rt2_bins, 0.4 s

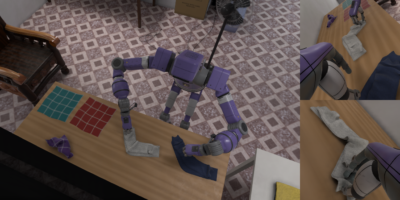R 484 -251 816, 1 0 -100, 84 55 1, 15, tips 15 30 124, 24 59 125, 6 60 125, -10 40 66. L 511 194 962, 1 0 -100, -26 97 0, 24, tips 15 -19 124, 15 -74 125, 7 -43 74, -10 -40 66. Base. Camera 948 116 2184, -47 -21 -86, -43 90 1

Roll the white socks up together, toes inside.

0 130 129 128 128 128 128 249 128 132 128 128 124 128 128 123 128 128 128 128 128 128 128 128 128 128 191 128 128 128 128 128 128 128 128 128 128 128 128 128 128 128
